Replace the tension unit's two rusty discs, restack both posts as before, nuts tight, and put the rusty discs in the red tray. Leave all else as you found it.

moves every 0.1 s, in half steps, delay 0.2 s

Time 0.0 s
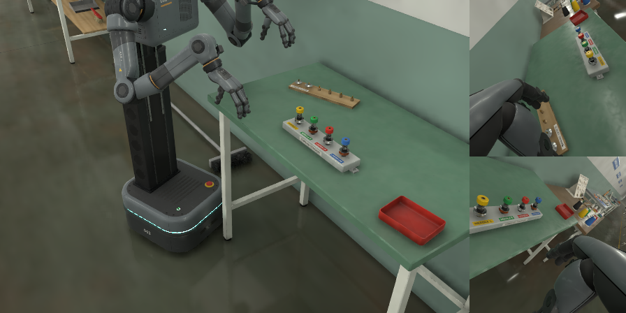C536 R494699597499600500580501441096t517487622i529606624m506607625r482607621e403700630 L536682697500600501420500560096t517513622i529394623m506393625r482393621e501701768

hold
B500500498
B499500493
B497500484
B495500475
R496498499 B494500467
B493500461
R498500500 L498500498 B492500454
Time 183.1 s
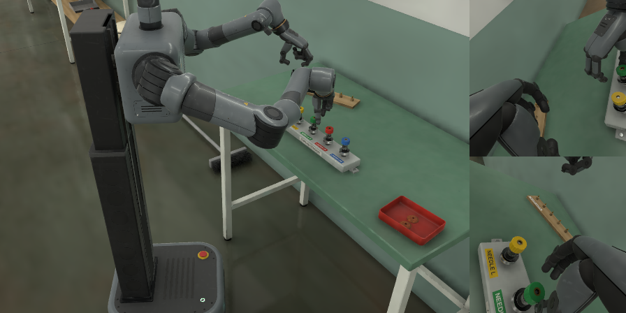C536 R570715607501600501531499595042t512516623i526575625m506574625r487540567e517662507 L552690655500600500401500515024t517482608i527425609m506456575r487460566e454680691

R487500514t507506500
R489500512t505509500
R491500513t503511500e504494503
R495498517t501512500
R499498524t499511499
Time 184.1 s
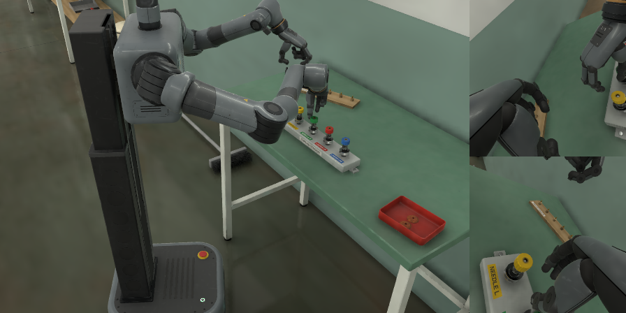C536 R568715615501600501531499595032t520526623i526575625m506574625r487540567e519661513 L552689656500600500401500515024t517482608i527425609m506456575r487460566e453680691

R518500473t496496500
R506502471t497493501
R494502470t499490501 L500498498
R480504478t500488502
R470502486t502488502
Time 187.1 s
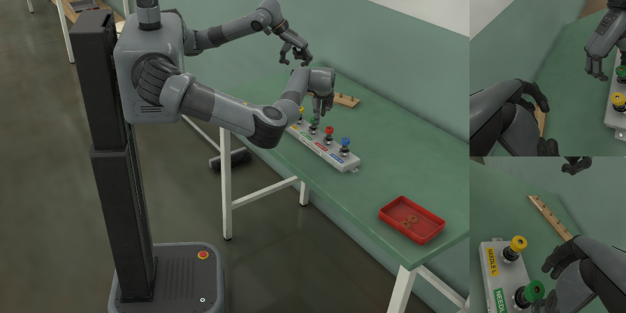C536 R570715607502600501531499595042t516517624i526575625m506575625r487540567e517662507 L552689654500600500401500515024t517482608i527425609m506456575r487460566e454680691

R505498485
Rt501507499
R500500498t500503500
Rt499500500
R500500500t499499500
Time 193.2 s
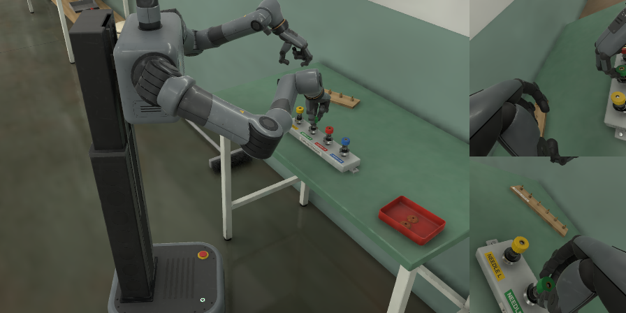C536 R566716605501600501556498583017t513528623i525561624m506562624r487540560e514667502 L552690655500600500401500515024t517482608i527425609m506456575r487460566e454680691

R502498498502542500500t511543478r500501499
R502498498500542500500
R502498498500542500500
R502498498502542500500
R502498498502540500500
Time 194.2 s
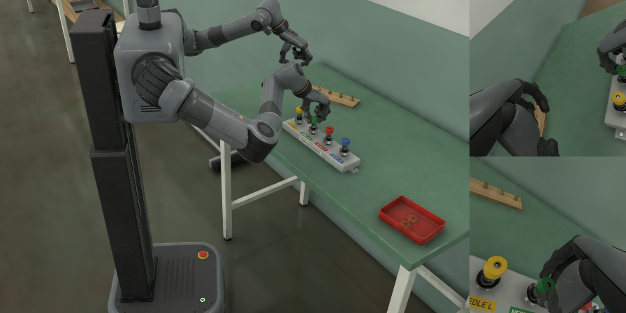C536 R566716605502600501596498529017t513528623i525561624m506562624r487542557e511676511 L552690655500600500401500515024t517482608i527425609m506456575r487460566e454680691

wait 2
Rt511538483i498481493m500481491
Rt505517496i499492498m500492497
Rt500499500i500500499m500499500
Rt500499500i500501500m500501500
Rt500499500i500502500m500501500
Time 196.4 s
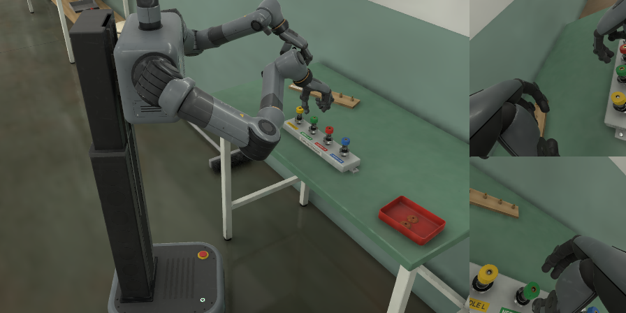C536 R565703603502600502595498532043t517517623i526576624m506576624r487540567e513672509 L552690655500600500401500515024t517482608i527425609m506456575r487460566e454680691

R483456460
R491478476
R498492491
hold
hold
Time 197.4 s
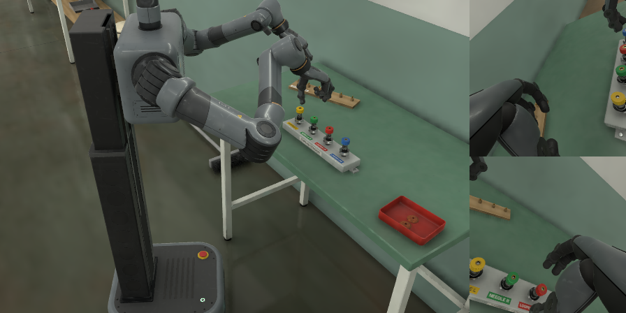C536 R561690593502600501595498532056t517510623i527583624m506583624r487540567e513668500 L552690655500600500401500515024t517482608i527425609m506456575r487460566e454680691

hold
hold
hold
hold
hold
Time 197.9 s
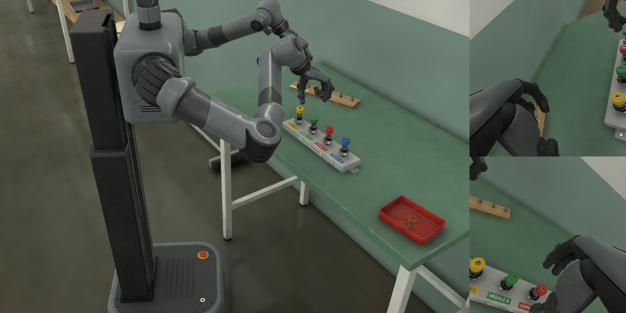C536 R561690593502600501595498532056t517510623i527583624m506583624r487540567e513668500 L552690655500600500401500515024t517482608i527425609m506456575r487460566e454680691

done
